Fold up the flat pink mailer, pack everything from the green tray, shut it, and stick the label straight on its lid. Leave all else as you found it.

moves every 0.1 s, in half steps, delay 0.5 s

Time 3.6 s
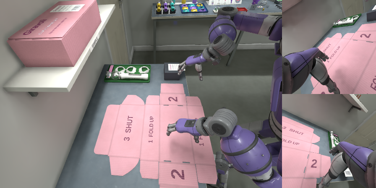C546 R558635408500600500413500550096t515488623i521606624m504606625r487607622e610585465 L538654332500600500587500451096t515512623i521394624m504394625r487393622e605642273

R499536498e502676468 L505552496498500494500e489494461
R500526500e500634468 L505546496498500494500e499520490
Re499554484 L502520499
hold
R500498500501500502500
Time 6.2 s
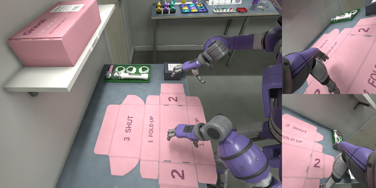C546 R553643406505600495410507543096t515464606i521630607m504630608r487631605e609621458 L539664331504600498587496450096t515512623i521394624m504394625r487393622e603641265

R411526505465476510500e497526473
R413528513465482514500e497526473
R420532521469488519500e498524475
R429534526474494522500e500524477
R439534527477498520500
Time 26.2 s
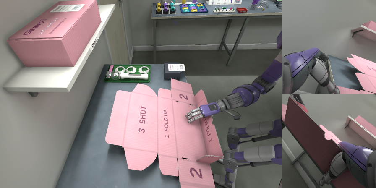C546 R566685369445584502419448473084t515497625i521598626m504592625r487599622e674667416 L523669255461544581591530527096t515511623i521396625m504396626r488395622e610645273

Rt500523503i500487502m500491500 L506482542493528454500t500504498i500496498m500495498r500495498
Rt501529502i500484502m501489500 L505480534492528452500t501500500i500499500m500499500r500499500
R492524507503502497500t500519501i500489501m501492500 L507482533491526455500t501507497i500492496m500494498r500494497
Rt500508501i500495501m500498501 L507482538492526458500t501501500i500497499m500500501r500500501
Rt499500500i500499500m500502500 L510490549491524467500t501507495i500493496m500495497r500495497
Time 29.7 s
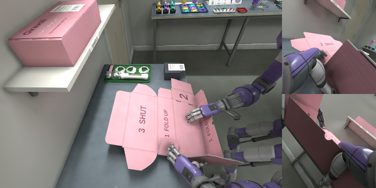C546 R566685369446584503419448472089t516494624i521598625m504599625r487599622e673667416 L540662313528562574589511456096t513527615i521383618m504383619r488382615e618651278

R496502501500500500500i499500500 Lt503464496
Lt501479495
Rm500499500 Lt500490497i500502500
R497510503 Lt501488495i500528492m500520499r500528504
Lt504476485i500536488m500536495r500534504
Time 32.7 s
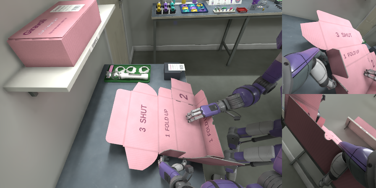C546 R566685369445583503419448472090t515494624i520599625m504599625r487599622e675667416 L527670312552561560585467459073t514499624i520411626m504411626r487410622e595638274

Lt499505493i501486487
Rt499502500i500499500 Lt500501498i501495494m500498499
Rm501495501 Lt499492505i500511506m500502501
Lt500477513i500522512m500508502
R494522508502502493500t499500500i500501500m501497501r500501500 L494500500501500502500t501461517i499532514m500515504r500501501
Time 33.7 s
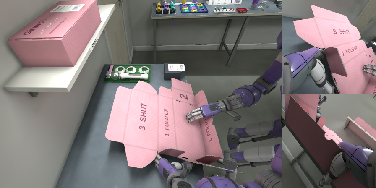C546 R566685369445583504419448472088t515496625i521599625m504600625r487599622e674667415 L527670313553562558585468458096t514523615i521385617m504384617r487378612e595638275

R504524505500500456500t500497499i500503499m502498503r500503500 L499500498509504497500t500513497i502492498m500494499
R506524504501500453500 L499498498509502495500t502516497i503494498m500494499
R506526504500500451500t500498499i500502499m502496503r500503500e442488492 L501496497511500490500t501516495i503494498m500495499r500501500
R508526504500500449500i500503499m503494504 L504492499518494479500t505519493i503492497m500494498r500499499
R510528503501500453500t500499500m504492504 L506488500523490473500t499513495i504497500m500498500r500502501
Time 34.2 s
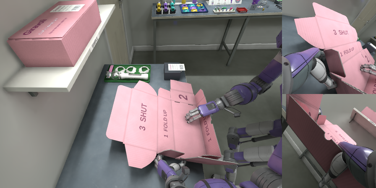C546 R567685370464593503410466473096t515490624i521603625m503605624r487603622e665666416 L527671312556557561583469453087t514496625i518396622m504391620r487380614e592638277

R509528501503498465500t502499500m504489504 L507484502520490478500t499508496i504500501r500501501
Rm505487505 L509480501515494489500t500499501i506502502m501504503r500504503
Rt500501500m505485505 L508480499513494494500t502491503i505508504m501503500r500506504
Ri500499500m505483504 L506480500513494494500t503478507i504515506m501506501
Rm505482504 L507482502512494492500t502468508i503521508m500508501
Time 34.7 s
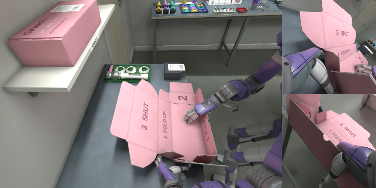C546 R569684370491600501404491475096t515487622i521606624m502613624r487606622e654664414 L528671311562541567579462451096t515521618i516381616m503381618r487381614e589638279

Rt499502501i500497501m504487503r500497500 L507484502511494490500t502471506i503520507m500508502
Rt499510502i500493502m502489502r500495500 L509484501509492489500t502479503
Rt500521504i500488504m502487502 L509486501509492489500t501488500i503514504
Rt500528503i500484504m502485503 L509488501508492487500t501496499i503512504m501503501r500502501
Rt500516502i500488503m502487503 L509488501506492487500t500504499i503508503m501501501r500503502
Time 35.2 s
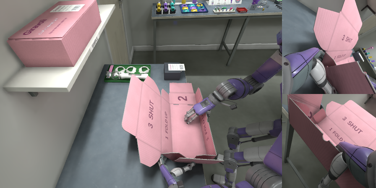C546 R569684370495600501403495475096t516487622i521607624m502613624r487607622e653664414 L530666312561525576577458452096t514513621i517384617m504386619r488387618e591639278

Rt500505502i500489503m502485503r500495500 L510490503505492490500t501511500i503506503m501503502r500504502
Rt500494500i500492501m502487502r500494500 L513492506504492492500t501505503i502513506m500510505r500508502
Rt500491499i500494501m502488502 L511492507502492493500t501508501i502510505m500509504r500513501
Rt500490498i500496500m502489502 L513492508501492491500r500501500
Rt500491499m502490502 L513492508501492491500r500504501
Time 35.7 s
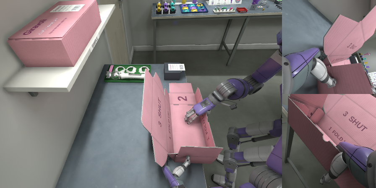C546 R569684370495600500404495474082t515509626i521602625m502610623r487602622e653664414 L532663312557513581575451456079t515487625i518393621m504392621r488389619e595641277

Rt500493499i501497501m501492502 L511494507501492491500r501505502
R508534506504500482500t500495499 Lr500505502
hold
Ri501497501 Lt500499501i500504501m500506501
Rt500498500 Lr500504501
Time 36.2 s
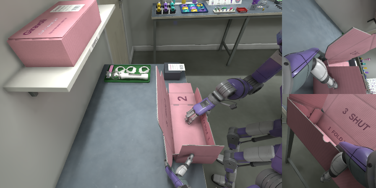C546 R569684369496600500404496474088t515501626i520602625m503607623r487596622e653664414 L533661313550509586575446462085t515498626i520400626m504396625r487393620e601643276

Lt500499500i500503500
hold
hold
Rm501493503 L505500502502498499500
L506500500505494502500
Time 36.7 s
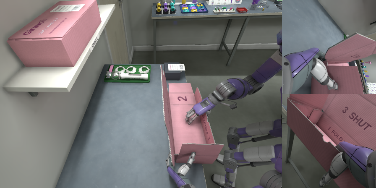C546 R569684369496600499404496474095t515495625i520602625m503607623r487596622e653664414 L534661313548508588575444464085t515499626i520401626m504396625r487393621e603644275

Ri501498501 L508500497505494502500t501501500i500501500m501504500r500504501
L508500499503490503500t500506499i500499500m501503500r500505501
L508498512494468502500t500508499i500497500r501506501
L514496523486448503500t500508499
L523500524482448523500t501506499m500503501r501507502
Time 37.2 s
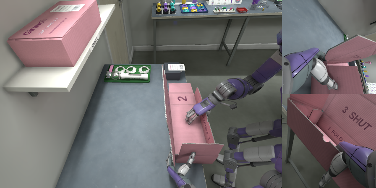C546 R569684369496600499404496474096t515493625i520602625m503607623r487596622e653664414 L534661313546508588576445465084t515499626i521402626m503397625r487393620e604644276

L527508518479464545500m500504501r500509502
L526510508479494556500r500510502
L522510497480518553500t497494501i501504501m500502500r500504501
L511514496485520537500t495487502i502508502m500503500r500503501
L503518503t493482503i502511503m500504500r500503501
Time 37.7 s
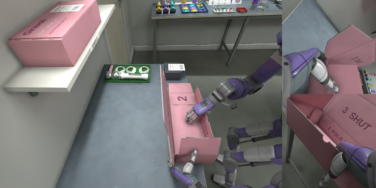C546 R569684369496600500404496474096t515493625i521602625m503607623r487596622e653664414 L536661316521514597585448489095t514508624i521399626m504396625r487392620e623651278

L500522506t492489502i502507502m500502500r500502500
L498528507t493494501i501503501
L498532505t493500500i500501500m500498500
L498534505t490500500m500499500
L498530505t487499500
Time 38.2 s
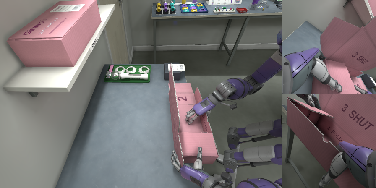C546 R569684369496600500404496474096t515493625i521602625m503607623r487596622e653664414 L540664316511533594598482494090t523505625i519399625m504400625r487398622e631655282

L501524504t484498501i500501500
Lt482497501
hold
Lt481497501
hold
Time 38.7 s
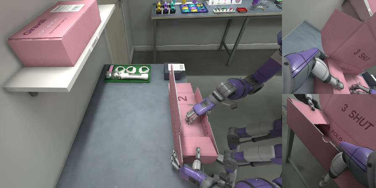C546 R569684369496600500404496474096t515493625i521603625m503608623r487596622e653664414 L539668317512534593598483494091t533506624i521400626m504401625r487400622e630655283

R506526506
R508484512501498485500
R510442524496498489500e470490525
R503432558481506494500t500498500i500499500m500497501r500502500e476482572 Lt480499501i500499500m500499500r500499500
R499458596470514493500t500497499i500502499m500502500r500506500e497478615
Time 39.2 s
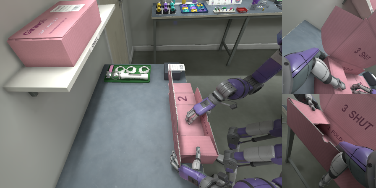C546 R569684369496600500404496474096t515493625i521603625m503608623r487596622e653664414 L539669317512534593598482494091t534507624i521401626m504401625r487400622e630655283

R493484616460518488500t500493497i500508497m500507498r500512499e521476618
R488492620455518486500t500498499i500504499m500503500r500507500e531480591
R484500603456514483500t500493497i500507497m500507498r500509498
R481510580459508480500t500496498i500503498m500504499
R479514568461506477500t500492496i500507496m500508496r500509496
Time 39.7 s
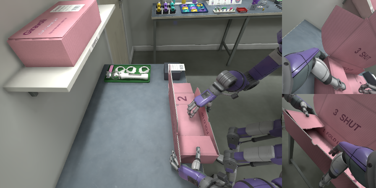C546 R571673380500599488403497477095t515491624i521601626m504602625r487598622e650661427 L539669317512534593598482494093t535508623i521400626m504400625r487399622e630655283

R480518560463506479500t500498499i500504498m500502499r500502499
R483528542473502482500t500497499i500506497m500502499r500502498
R485534524482500485500t500495497i500501499m500498501r500497501
R489524510492498488500t499500500m500498501
R491512505497496492500t499502501i500499500m500497502
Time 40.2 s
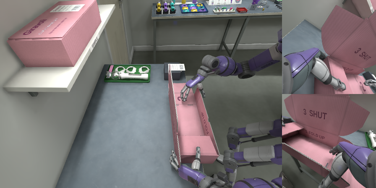C546 R567673404512587452401506488096t516484621i521606624m504611623r487611620e654657442 L539669317512534593598482494093t535508623i521400626m504400625r487399622e630655283

R492508501501494496500t499504501i500498501m500499500r499497502
R493508498t500504501i500496501m500499500r498493502 Lt480497502i500501500m500501500
R492508496501496496500t500507502i500495502m500496501r497492502
R492506496502494493500r497493501 Lt480498502i500499500m500499500
R493506498502494493500 Lt480495502i500501500m499500500
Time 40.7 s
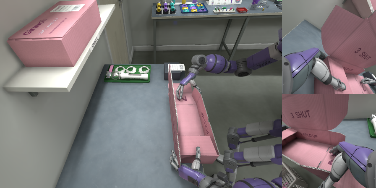C546 R564677411521576439402516486096t515480619i521605624m504610623r490610619e650654444 L539669317512534593598482494093t535508623i521400626m504400625r487399622e630655283

R493506498502494493500t501503501i500498500m500498501r498495501 Lt481488503i500505501m500502500r500501500
R493506498t501504501i500497500m500497501r498495501 Lt482479504i499510501m500505500r500502500
R492508496t501505502i500496500 Lt483472503i499513501m500507500r500503500
R494508494501502496500t500506502i500496500m500497501r498496501 Lt482481503i500508501m500504500
R494508494t500507502i500496500m500497500 Lt481488502i500505501
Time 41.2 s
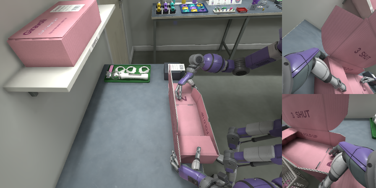C546 R562677411524576440403517482096t514488621i521598626m504606625r490603621e646653444 L539669317512534593598482494096t535511623i521399626m504400625r487399622e630655283

R494508494502502495500t500508502i500496500m500497500r498498500 Lt481494501i500502500m500501500
R492510494502502495500t501512503i500490499m500490499r498496500 Lt480497501i500501500
R493510492501506496500t501514503i500490499m500490500r498492500 Lt480498501i500499500m501500500
R493510492501512497500t501514502i500491499m500491500r498492501 Lt480499501
R495510491502516499500t500514500i500492499m500493500r498492501
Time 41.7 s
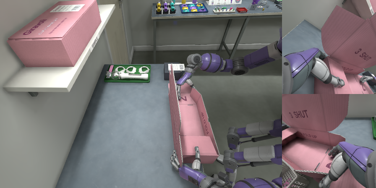C546 R561677411525576440403518482089t515493623i521592627m504602626r490598621e644652444 L539669317512534593598482494081t535500624i521406626m504403625r487401622e630655283

R497510491500518500500t500513499i500493499m500494499r498492501 Lm500501500
R497514486500532506500t500513498i500493499m500494499r498492500
R497516484500542513500t501513497i500492499m500493499r498490500 Lt480498501
R500512487499530511500t502516496i500488498m500488499r498488500
Rt502514497i500499500m500494500r498500500 Li500500499
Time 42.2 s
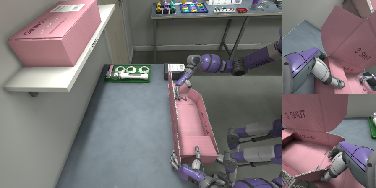C546 R558677410521576439402518490061t515508626i521580625m504590625r490590621e644653442 L539669317512534593598482494085t535503623i521404626m505403625r487402622e630655283

Rt501504499i500506501m500499500
R502508495t500494501i500511502m500504501
Rt500489502i500509501m500504501 Li500501500
Rt500488502i500506501m500503501 Lm499501500
Rt500491501i500505500m500503500
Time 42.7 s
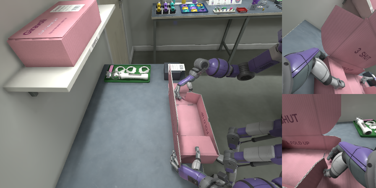C546 R556678408499577436401509513029t515528623i521567623m504577624r489580621e653658438 L539669317512534593598482494085t535503623i521404626m505403625r487402622e630655283

Rt501493500
Rt501495500i500503500
Rt501496500
Rt501497500
Rt501497500m500501500
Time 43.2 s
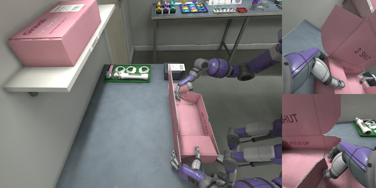C546 R557678408500577436401510513048t514518624i521580626m504582625r489581621e653658438 L539669317512534593598482494084t535503623i521405625m504403625r487402622e630655283

Ri500501500
hold
hold
R503504501503514508500
R504502505505526515500t501499500r498504501
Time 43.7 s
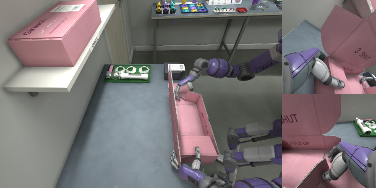C546 R557678408500577436401510513056t514512624i521583626m504584625r489581621e653658438 L539669317512534593598482494084t535503623i521405625m504403625r487402622e630655283

R503500508507532521500t501495501i500504500m500504501r498507501
R501498508507532521500t501497500i500502499m500502500r499503501
R500496506506526517500t501492500i500507500m500507500r500507500e538514476
R499496504506522513500t501496500i500503500m500503500r500502500e528508490
R497500503505518509500t501490500i500508500m500508500r500507500
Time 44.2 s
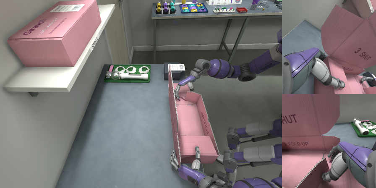C546 R557679409490578438402505521058t514510624i521584626m504584625r488584621e658660436 L539669317512534593598482494084t535503623i521405625m504403625r487402622e630655283

R497502503504514505500t501495500i500502500m500502500r500502500
R497502503503510503500t502490499i500507500m500507500r500507500e505502490
R497502503503510501500t502494499i500504500m500503500r500504500e504500499
R495504504502510499500t502489498i500509500m500508500r500509500e501498504
R494504502502508499500t502494499i500503500m500503500r500503500
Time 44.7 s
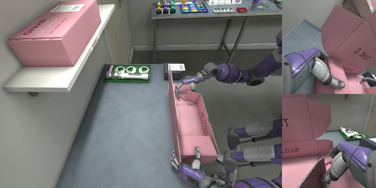C546 R556678411466578447410490543074t514502624i521590625m504591625r487591622e667664430 L539669317512534593598482494084t535503623i521405625m504403625r487402622e630655283

R495502504502508499500t502491498i500506499m500508500r500507500e499500503
R495502504502508499500t502496499i500501500m500503500r500502500e499500503
R495502504502508499500t502492497i500507498m500507499r500507499e499500498
R494504502502508499500t502498499i500501500m500501500r500501500e499502490
R494504502503506501500t502495498i500505498m500506499r500506498e498502494
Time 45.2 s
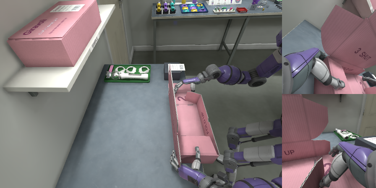C546 R555679413461579452414488550096t515489623i521601626m504600625r487601622e667664429 L539669317512534593598482494084t535503623i521405625m504403625r487402622e630655283

R494504500503504501500t503497499m500504499e497500503
R492506503502504499500t503494497i500508496m500508497r500508496e495498504
R492506501t503500500i500503498m500502499r500502499
R492506501502500499500t502497497i500509495m500506497r500506497
R491506499t502503501i500502498m500498500r500499501
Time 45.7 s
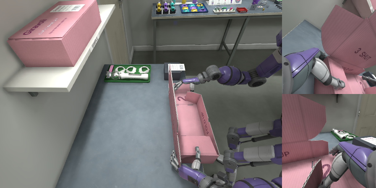C546 R554679414458579456417487555096t516482621i521605625m504606625r487606622e667664429 L539669317512534593598482494084t535503623i521405625m504403625r487402622e630655283

R489506499503498501500t501499497i500510494m500504497r500504497
R489506498501496502500i500507495r500503498
R489506498500494500500t499493494i500513491m500510493r500509493
R489506498500492500500t499495497i501504496m500503498r500503499
R487508492501482502500t499493496i500507495m500506496r500506496
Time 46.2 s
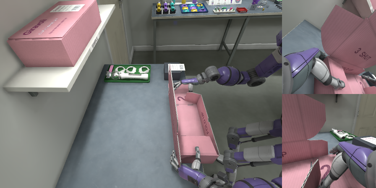C546 R552680415458580457418487556096t517477618i521609623m504613622r487614618e665664430 L539669317512534593598482494084t535503623i521405625m504403625r487402622e630655283

R489508485501474504500t500497498i500502499m500501499r500501499
R493506485504474505500m500501499
R499502485502478506500t500504503i501493503m500496502r500495503
R504500486501486504500t500516509i502486507m500493503r500493505
R507500489t500527511i503480508m500490503
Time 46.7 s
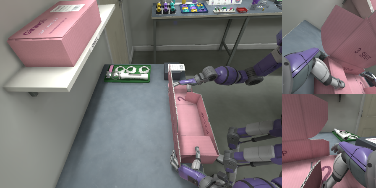C546 R549682414461580454414485548096t515472613i521618616m504619617r487620614e663662433 L539669317512534593598482494084t535503623i521405625m504403625r487402622e630655283

R509500489501498504500t499528510i504481508m501491502
R509502489t499526508i504483507m501493502r500498501
R508504491503500503500t498520505i503488504r500498502
R507506496t498518503i502491503m500496502r500496502
R506506498503502503500t497521502i501485505m500489505r500491504
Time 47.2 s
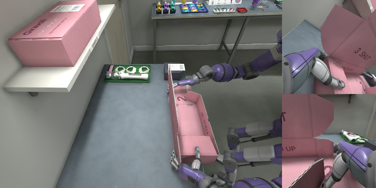C546 R549681412465579450408482536096t518477617i516616617m503614619r487615617e662659440 L539669317512534593598482494084t535504623i521405625m504403625r487402622e630655283

R506504498t497522501i501486506m500487505r500487503
R506504498501500504500t496515501i500489504m500490504
R508504497502498506500t497511500i500489499m500487500r500488500
R507502496t498498501i500494498m500492500r500487500
R507502496501498504500t497493500i501502497m500496499
